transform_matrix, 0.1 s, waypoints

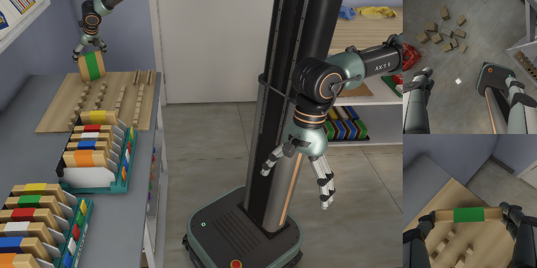R 309 -759 126, 9 -46 -88, -98 -18 0, 109, tips 0 -65 146, 12 61 147, -12 61 147. L 204 307 222, 16 16 -97, 21 -97 -12, 126, tips 0 75 145, 12 -74 147, -12 -74 147. Base. Camera 621 559 741, -43 -63 -65, -82 57 0
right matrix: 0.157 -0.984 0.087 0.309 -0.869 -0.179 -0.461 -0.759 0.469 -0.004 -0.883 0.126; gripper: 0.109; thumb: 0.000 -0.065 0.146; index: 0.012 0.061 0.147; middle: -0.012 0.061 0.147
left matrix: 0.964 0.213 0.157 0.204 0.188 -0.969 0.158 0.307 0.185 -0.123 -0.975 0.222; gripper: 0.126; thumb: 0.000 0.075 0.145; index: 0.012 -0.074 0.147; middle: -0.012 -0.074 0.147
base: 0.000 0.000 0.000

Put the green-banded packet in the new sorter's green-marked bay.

right matrix: 0.157 -0.984 0.087 0.310 -0.869 -0.179 -0.461 -0.759 0.469 -0.003 -0.883 0.126; gripper: 0.093; thumb: 0.000 -0.053 0.147; index: 0.012 0.049 0.148; middle: -0.012 0.052 0.148
left matrix: 0.964 0.213 0.157 0.204 0.188 -0.969 0.157 0.307 0.186 -0.122 -0.975 0.222
